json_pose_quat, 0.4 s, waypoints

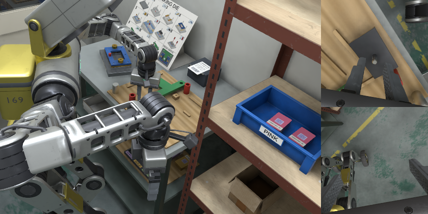R 275 -375 316, 0 0 -100, 0 -100 0, 110. L 352 189 95, 0 0 -100, -94 33 0, 29. Base. Camera 153 -895 985, 19 74 -65, 98 -16 10
{"right": {"position": [0.275, -0.375, 0.316], "rotation": [0.000, 1.000, 0.000, 0.000], "gripper": 0.110}, "left": {"position": [0.352, 0.189, 0.095], "rotation": [0.001, -0.578, 0.816, 0.001], "gripper": 0.029}, "base": [0.000, 0.000, 0.000]}

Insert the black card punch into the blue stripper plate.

{"left": {"position": [0.352, 0.190, 0.064]}}
